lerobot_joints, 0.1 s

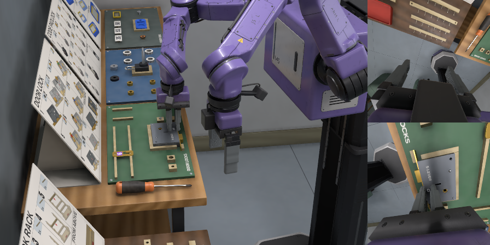R joints 84 41 85 112 -67 -100 -157, 435 -107 33, 0 0 -100, 99 -17 0, 14. L joints 158 -15 -34 106 48 -77 -19, 446 381 243, 0 0 -100, 0 -100 0, 94. Torso joints 747. Base. Camera 818 1435 993, -22 -83 -51, -96 27 -1
{"right_j1.pos": 83.7, "right_j2.pos": 40.8, "right_j3.pos": 84.8, "right_j4.pos": 112.5, "right_j5.pos": -67.0, "right_j6.pos": -100.4, "right_j7.pos": -157.0, "right_grip.pos": 15, "left_j1.pos": 158.2, "left_j2.pos": -15.2, "left_j3.pos": -33.8, "left_j4.pos": 106.4, "left_j5.pos": 48.4, "left_j6.pos": -77.0, "left_j7.pos": -18.8, "left_grip.pos": 100, "t1.pos": 747.0, "forward.pos": 0.0, "left.pos": 0.0, "turn_left.pos": 0.0}

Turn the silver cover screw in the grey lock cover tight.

{"right_j1.pos": 84.4, "right_j2.pos": 40.7, "right_j3.pos": 84.1, "right_j4.pos": 112.4, "right_j5.pos": -66.9, "right_j6.pos": -99.8, "right_j7.pos": -150.9, "right_grip.pos": 15, "left_j1.pos": 158.2, "left_j2.pos": -15.2, "left_j3.pos": -33.8, "left_j4.pos": 106.4, "left_j5.pos": 48.4, "left_j6.pos": -77.0, "left_j7.pos": -18.8, "left_grip.pos": 100, "t1.pos": 747.0, "forward.pos": 0.0, "left.pos": 0.0, "turn_left.pos": 0.0}
